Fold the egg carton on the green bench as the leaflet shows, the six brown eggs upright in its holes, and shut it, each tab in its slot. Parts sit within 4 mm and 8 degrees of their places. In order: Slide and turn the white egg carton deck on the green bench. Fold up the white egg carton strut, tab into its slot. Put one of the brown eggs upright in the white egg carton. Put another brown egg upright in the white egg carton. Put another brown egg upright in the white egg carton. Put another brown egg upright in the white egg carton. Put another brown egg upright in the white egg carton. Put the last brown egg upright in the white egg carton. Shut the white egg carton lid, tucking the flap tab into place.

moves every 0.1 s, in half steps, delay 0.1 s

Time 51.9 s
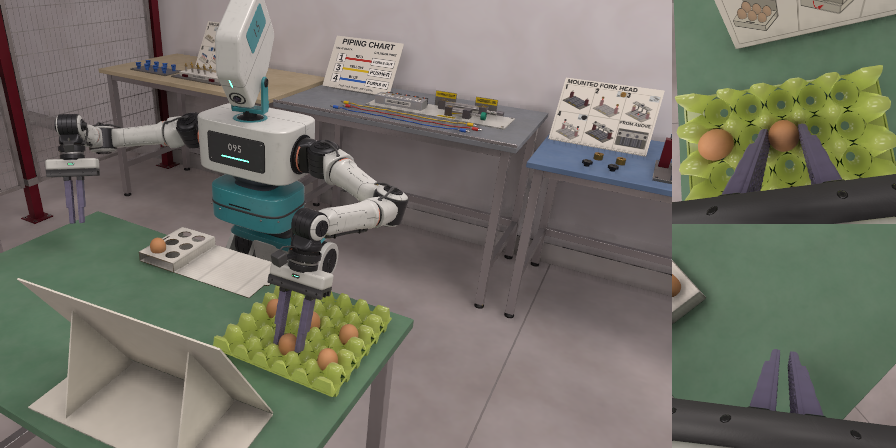C526 R325683605508592462402500479013e313653698 L481694493485595472411500546041e536645570

L493418507
L469428532500508500500
L443452562500516500500e497482500
L425476581500520500500e500488500
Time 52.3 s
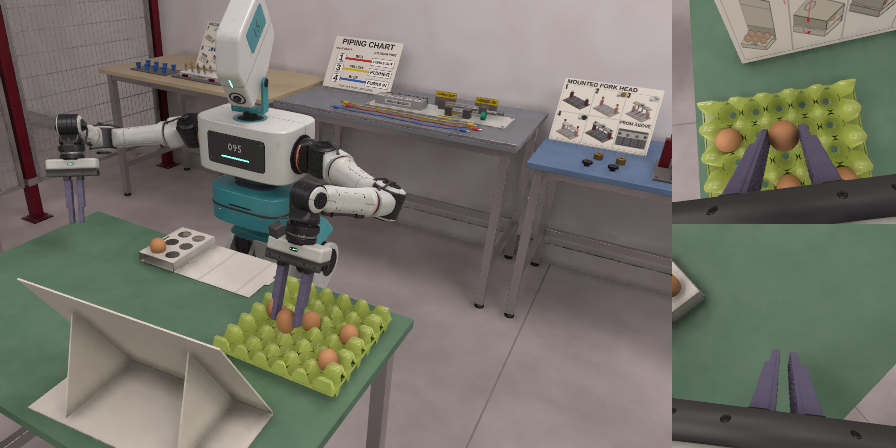C526 R325683605508592462402500479013e313653698 L478678496484595472412500548041e534641568

L416492590500522500500
L412502595502524501500
L411502596503526500500
L411502596503526500500
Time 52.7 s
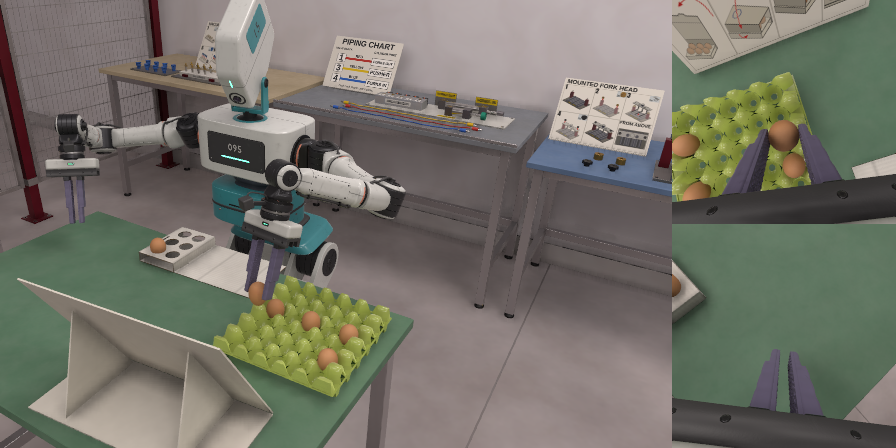C526 R325683605508592462402500479013e313653698 L461675515481595474421501562041e534639568

L412502595502524501500
L414500596502524501500
L412500595502524501500
L412500595502524501500e441488480
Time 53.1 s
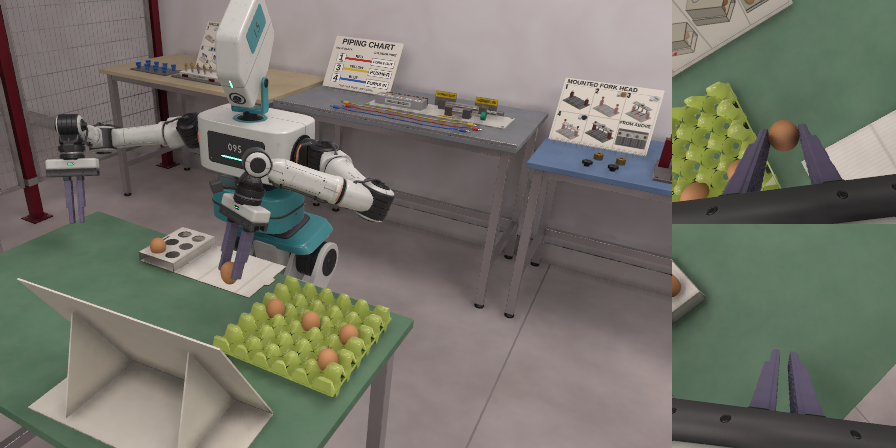C526 R325683605508592462402500479013e313653698 L441675536476595478434501575041e525640564

L412500595502524501500e431488480
L414498596502524501500
L414500596500524500500
L414500593500524500500
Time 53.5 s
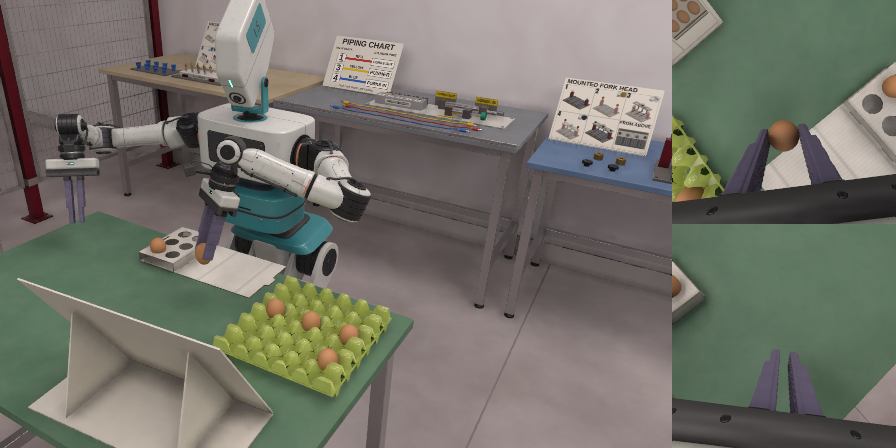C526 R325682605508592462402500479013e313653698 L422675557473595484449500586041e510638559

L414502593502524501500
L419510589502522501500
L426518582500518503500
L444530561
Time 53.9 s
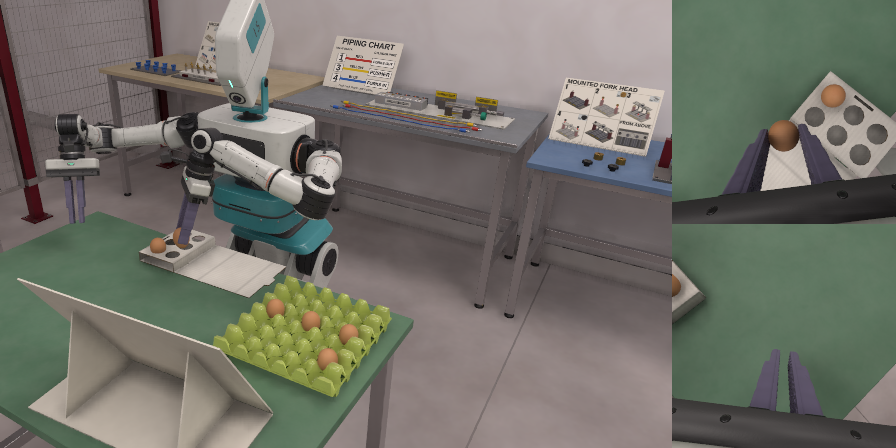C526 R325683605508592462402500479013e313653698 L403676577471595489465501594041e489636558

L466538537
L486526517
L497508505500502500500
L500500500
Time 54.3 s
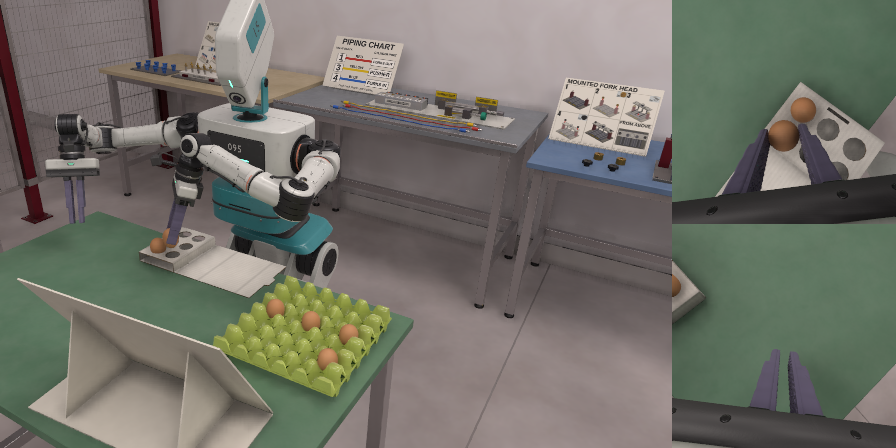C526 R325683605508592462402500479013e313653698 L395683586470595490468500595041e479639559

hold
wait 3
L501498498
hold
hold
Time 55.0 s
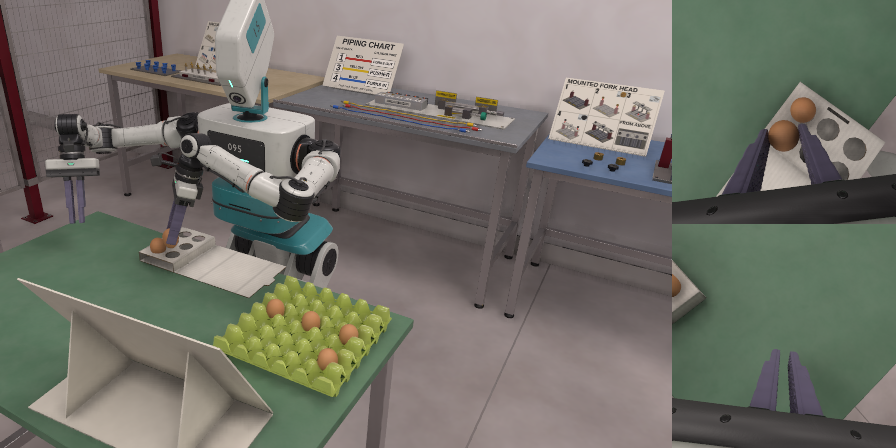C526 R325683605508592462402500479013e313653698 L395683586470595490469500595041e479639559

hold
L502518501
L502536501
L500542500502500501500
L500536500
